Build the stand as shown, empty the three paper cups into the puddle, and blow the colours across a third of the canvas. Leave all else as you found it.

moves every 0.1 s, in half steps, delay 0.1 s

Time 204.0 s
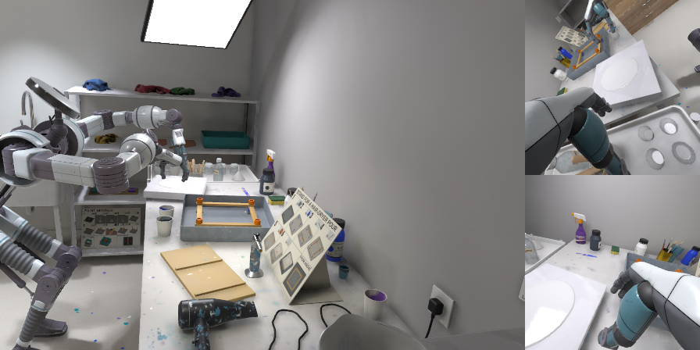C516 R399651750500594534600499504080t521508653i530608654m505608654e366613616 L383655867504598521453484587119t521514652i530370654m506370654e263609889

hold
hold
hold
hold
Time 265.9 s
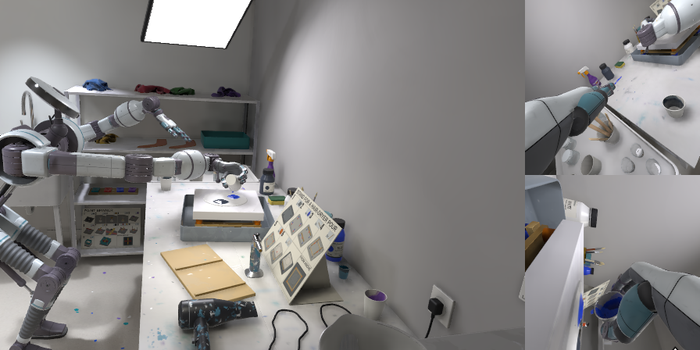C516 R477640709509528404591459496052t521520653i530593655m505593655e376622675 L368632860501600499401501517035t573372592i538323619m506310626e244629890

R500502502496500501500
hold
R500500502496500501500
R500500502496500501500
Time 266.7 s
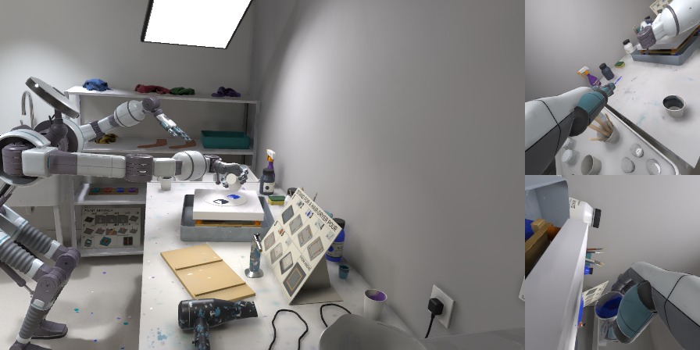C516 R477640709508523403592461498052t521520653i530593655m505593655e376622676 L368632861501600499401501517035t573372592i538323619m506310626e244629890

hold
hold
hold
hold
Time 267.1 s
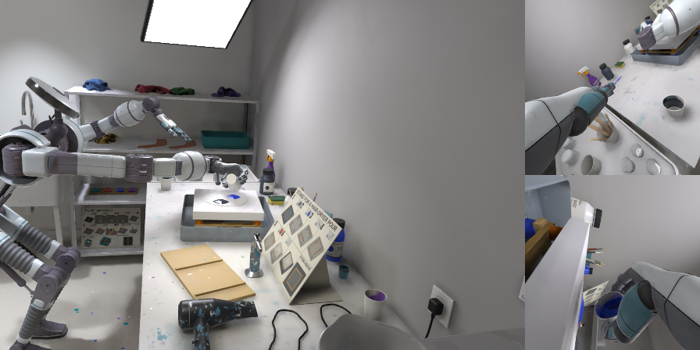C516 R477641709508522403592461499052t521520653i530593655m505593655e376622676 L368632860501600499401501517035t573372592i538323619m506310626e244629890

hold
hold
hold
R499498496507500496500
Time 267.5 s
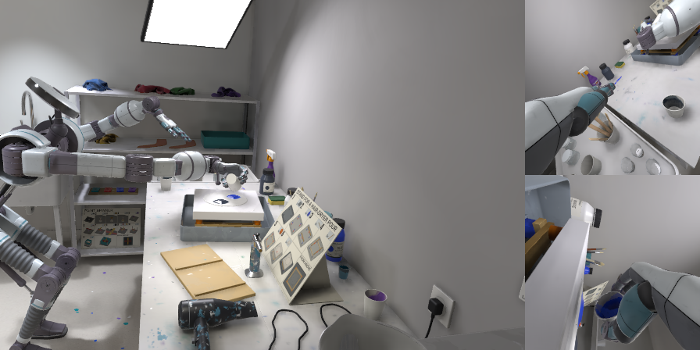C516 R477641709508522403592461499052t521520653i530593655m505593655e376622676 L368632861501600499401501517035t573372592i538323619m506310626e244629890

R498496492517500492500
R496494489526498488500
R493494487532498487500e504494462
R494492483536500486500
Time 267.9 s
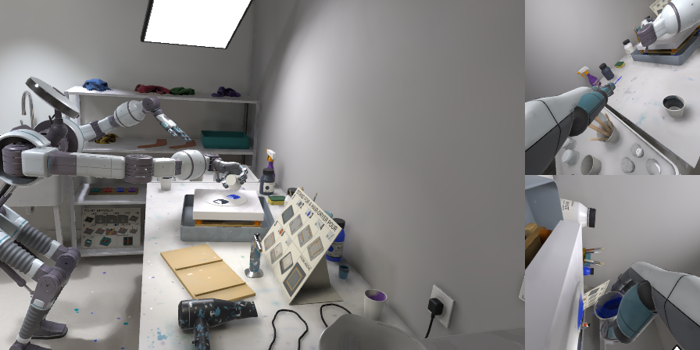C516 R477640708511535407589456494052t521520653i530593655m505593655e376621670 L368632861501600499401501517035t573372592i538323619m506310626e244629890

R494492483536500486500
R494492483536500486500
R494492483534500487500
R493492485534500487500
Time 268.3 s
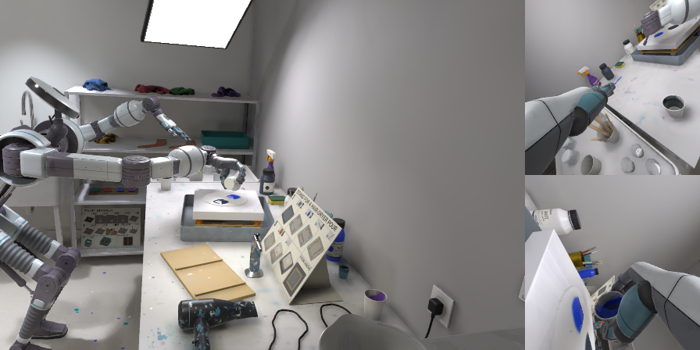C516 R476640705516558420584450481052t521520653i530593655m505593655e376623660 L368632861501600499401501517035t573372592i538323619m506310626e244629890

R492492483536502488500
R494492483536502488500e495510456
R495492485534500487500
R495492485534500487500
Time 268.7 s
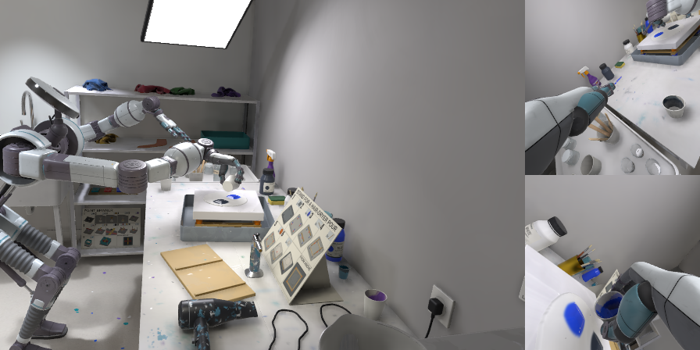C516 R475639702522575438580449467052t521520653i530593655m505593655e375626650 L368632861501600499401501517035t573372592i538323619m506310626e244629890

R495494485536500488500
R495492485536500488500
R495494485534502487500
R491492488534502487500e490522461
